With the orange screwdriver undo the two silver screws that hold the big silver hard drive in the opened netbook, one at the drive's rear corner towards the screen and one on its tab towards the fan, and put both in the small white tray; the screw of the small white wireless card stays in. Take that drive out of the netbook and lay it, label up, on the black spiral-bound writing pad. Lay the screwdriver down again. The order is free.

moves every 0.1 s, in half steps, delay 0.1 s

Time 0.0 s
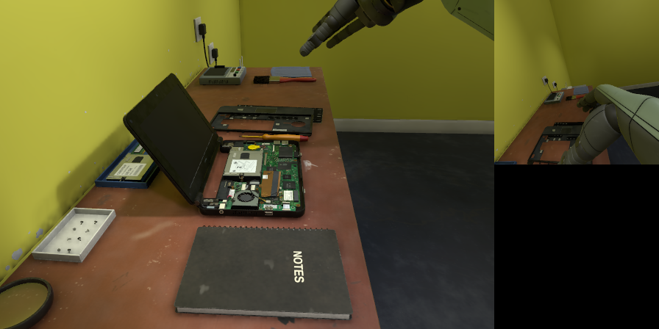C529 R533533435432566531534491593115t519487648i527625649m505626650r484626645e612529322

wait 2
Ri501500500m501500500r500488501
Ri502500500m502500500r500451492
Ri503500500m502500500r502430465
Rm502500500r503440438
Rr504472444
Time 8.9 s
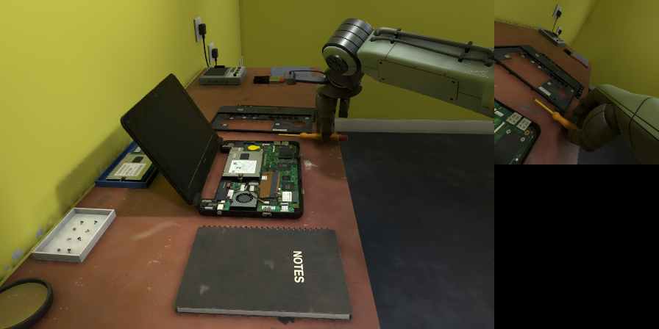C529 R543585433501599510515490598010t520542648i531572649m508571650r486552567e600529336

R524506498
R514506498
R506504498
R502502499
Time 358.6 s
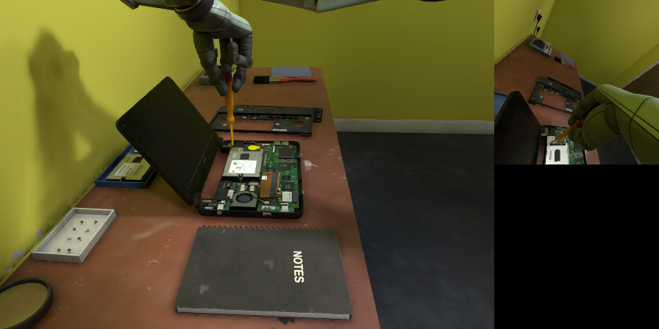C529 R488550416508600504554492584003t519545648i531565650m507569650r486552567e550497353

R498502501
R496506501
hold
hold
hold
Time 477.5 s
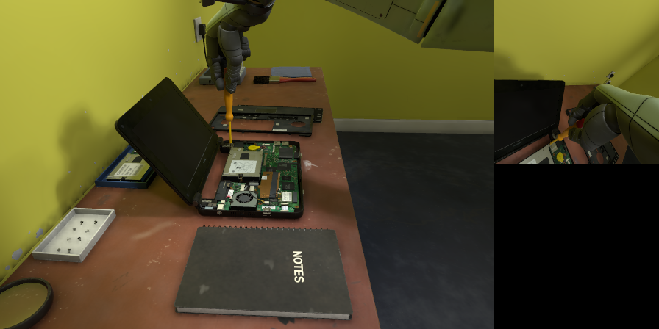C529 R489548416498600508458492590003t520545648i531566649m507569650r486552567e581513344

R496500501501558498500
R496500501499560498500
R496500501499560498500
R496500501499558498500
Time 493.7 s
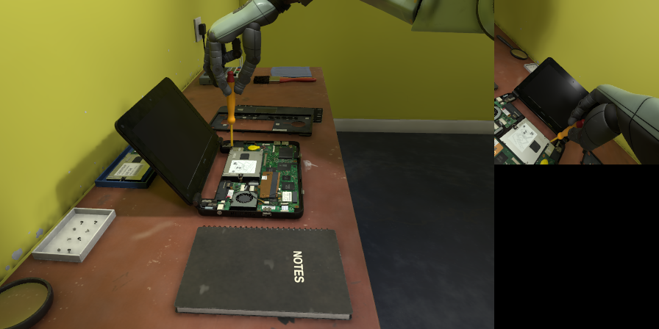C529 R491550417491600503401491490004t520545648i531566650m508568649r486552567e581510359

R499504504499436498500
R499504504499436498500
R497504505498436499500
R497504505498438499500
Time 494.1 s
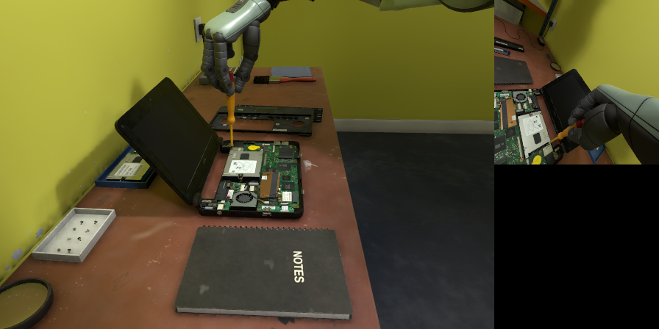C529 R490550418491600499417492445004t521545648i531566650m508568649r486552567e571501373

R499504502499442498500
R499504502499446498500
R499504502499456498500
R498504501500466500500
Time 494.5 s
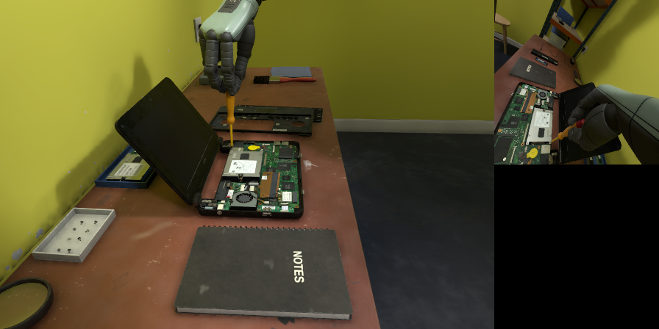C529 R490550419493600495448491415004t521545648i531566650m508568649r486552567e560487385

R500504500500480500500
hold
hold
Rt499516494
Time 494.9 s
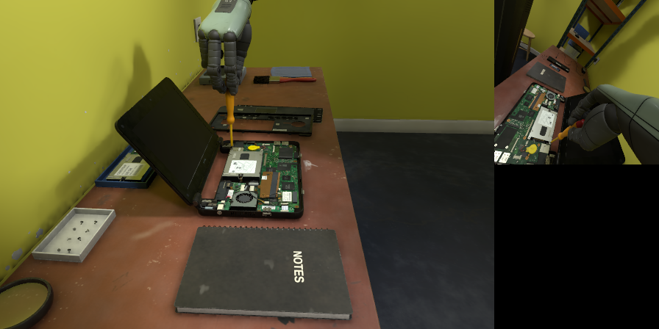C529 R489550419493600493463491408004t521545648i531566650m508568649r486552567e555480389

R500502500
R500498500
R500494500
R500492500502506499500
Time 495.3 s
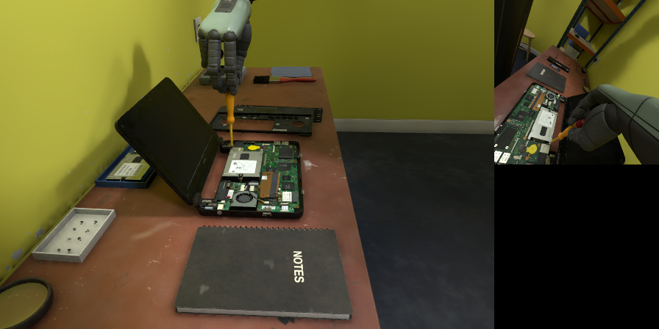C529 R489550419494600493463491408004t520545648i531566650m508569650r486552567e555480389

R501492498502514499500
R503494497500526500500
R503496497500538500500
R503498497500548500500
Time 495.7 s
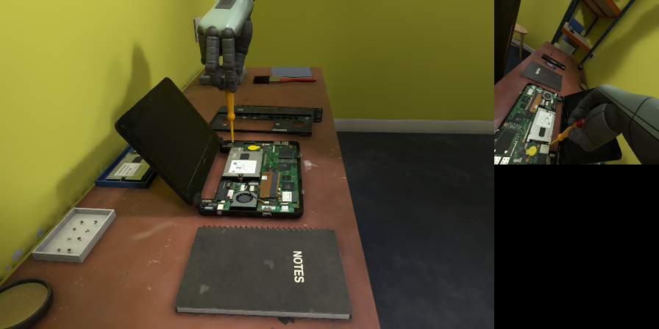C529 R490549419493600495453492412004t520545648i531566650m508569650r486552567e559486386

R503500495500554500500
R501500496500556500500
R501500496500558500500
R501500496501558502500
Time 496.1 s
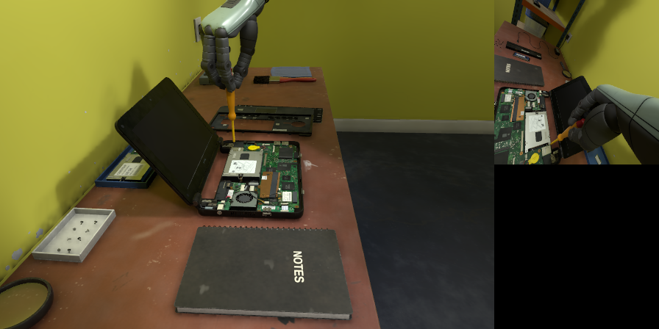C529 R490548418493600498422493437004t520545648i531566650m508569650r486552567e569498376

R501502496502558501500
R500502494502558499500
R498500494500558500500
R498500494500558500500
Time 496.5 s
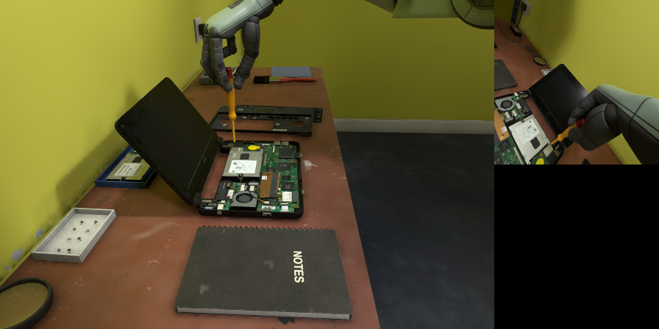C529 R490548418492600501403493478004t519545648i531566650m508569650r486552567e578507364

R499502496502558499500
R499502496502558499500
R499500496502558499500
R497500497502558499500
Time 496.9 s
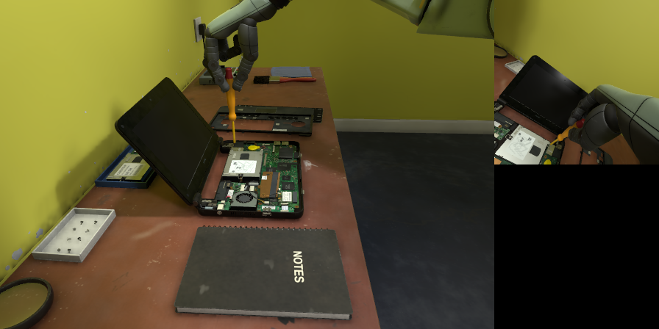C529 R490548417494600504403493522004t519545648i531566650m508569650r486552567e583512353

R497502495502558499500
R497502497502558499500t501516494
R497502497502558499500
R495500497500558500500
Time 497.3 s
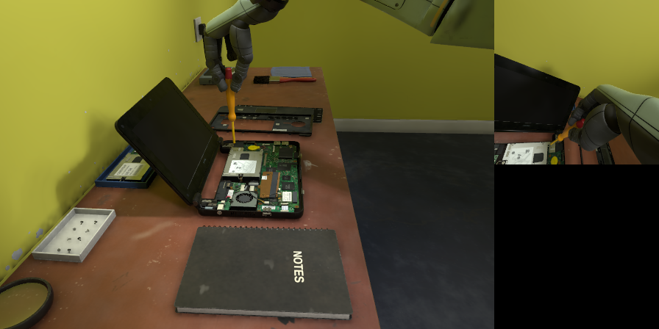C529 R490548416496600507422493562004t519545648i531566650m508569650r486552567e585514346

R495500497499558498500
R496500499501558498500
R496502499501558498500
R494502500499558498500
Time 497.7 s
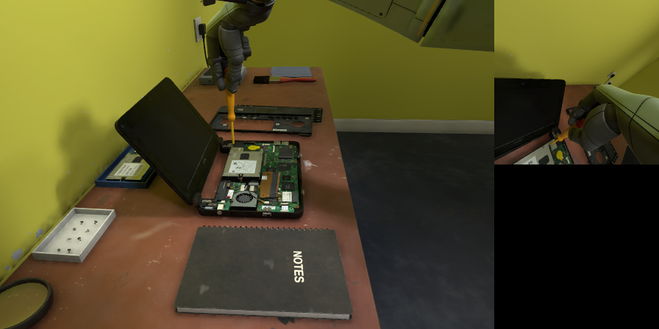C529 R489548416499600508456493590004t520545648i531566650m508569650r486552567e580513344

R494500500499560498500
R496500499499560498500
R496500501499558498500
R496500501499558496500
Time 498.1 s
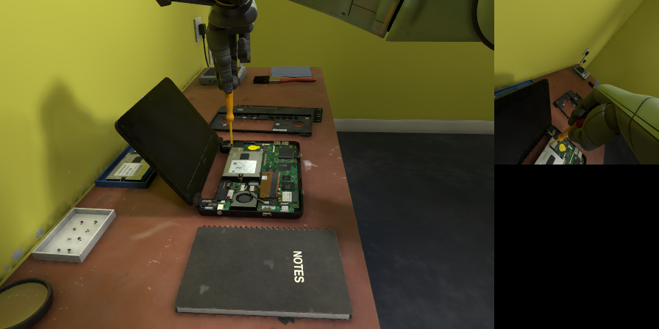C529 R488548416502600507500493600004t520545648i531566650m508569650r486552567e569509346

R496500501499558496500
R496500501499550498500
R496502501499542498500
R498502501499530498500
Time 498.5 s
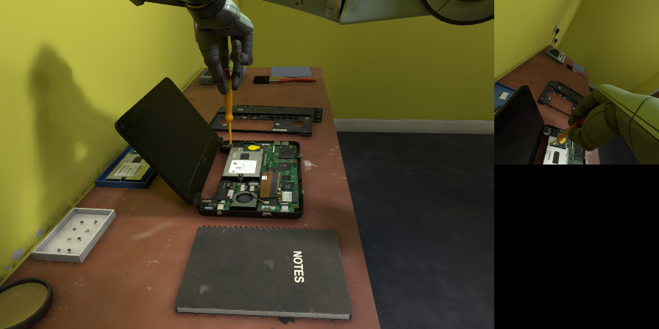C529 R488549416505600506541493591004t520545648i531566650m508569650r486552567e555502350

R500500500499518498500
hold
R500500500500502500500
hold
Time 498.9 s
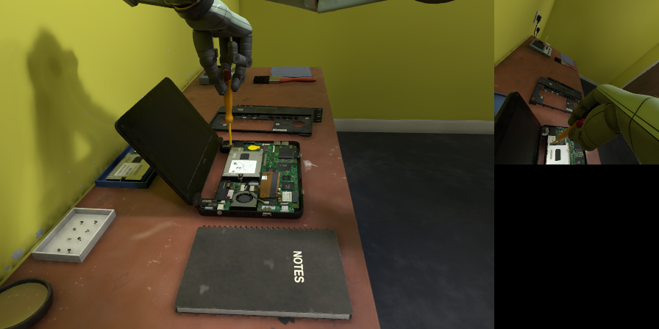C529 R487549416507600505555492583004t520545648i531566650m508569650r486552567e550498352

hold
R502502506t502516495i497491496
R504504509
R503504505
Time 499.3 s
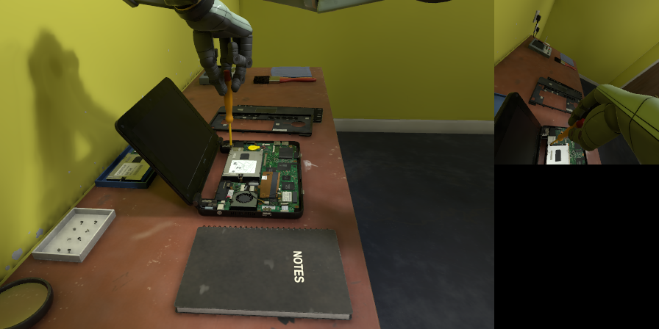C529 R488550417507600505555492583004t520545648i530566650m508569650r486552567e550497353

hold
Rt501511496i499493497m500494497
hold
hold
